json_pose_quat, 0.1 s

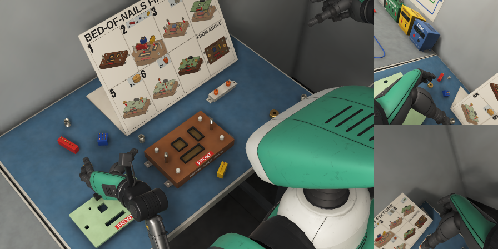R 371 -445 284, 71 52 -48, 49 -85 -20, 72, tips 15 -12 123, 15 105 124, 6 44 78, -10 39 71, -21 38 66. L 518 125 113, 63 -67 -40, -64 -74 22, 96, tips 15 12 123, 21 -106 124, 4 -106 125, -13 -107 122, -28 -104 102. Camera -102 498 1156, 42 -43 -80, -73 -68 -1
{"right": {"position": [0.371, -0.445, 0.284], "rotation": [0.212, -0.843, -0.171, -0.464], "gripper": 0.072, "thumb": [0.015, -0.012, 0.123], "index": [0.015, 0.105, 0.124], "middle": [0.006, 0.044, 0.078], "ring": [-0.010, 0.039, 0.071], "little": [-0.021, 0.038, 0.066]}, "left": {"position": [0.518, 0.125, 0.113], "rotation": [0.277, 0.804, -0.235, 0.471], "gripper": 0.096, "thumb": [0.015, 0.012, 0.123], "index": [0.021, -0.106, 0.124], "middle": [0.004, -0.106, 0.125], "ring": [-0.013, -0.107, 0.122], "little": [-0.028, -0.104, 0.102]}}

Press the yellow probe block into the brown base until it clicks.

{"right": {"index": [0.015, 0.104, 0.124], "middle": [0.006, 0.043, 0.075], "ring": [-0.010, 0.040, 0.066], "little": [-0.021, 0.039, 0.060]}, "left": {"position": [0.518, 0.125, 0.112]}}
